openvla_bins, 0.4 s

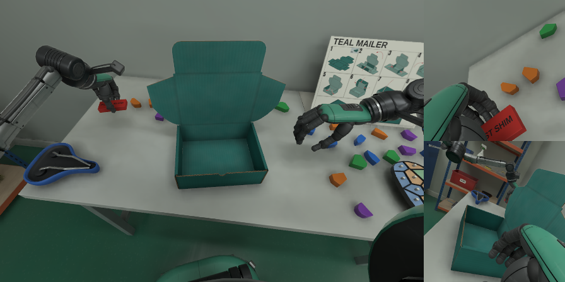R 252 5 465, -42 68 60, -90 -42 -14, 34, tips 15 22 124, 21 72 125, 4 71 125, -13 72 121, -28 73 109. L -328 -126 596, -3 63 78, 16 77 -62, 36, tips 15 -20 124, 21 -71 125, 4 -71 125, -13 -71 122, -27 -68 109. Base. Head -13 44. Camera 509, 3 -63 -78

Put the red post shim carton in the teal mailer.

128 128 128 128 128 128 91 128 128 128 128 128 128 128 128 128 128 128 128 128 128 128 148 185 66 126 159 165 57 128 128 128 128 128 128 128 128 128 128 128 128 128 128 128 128 128 128 128 128
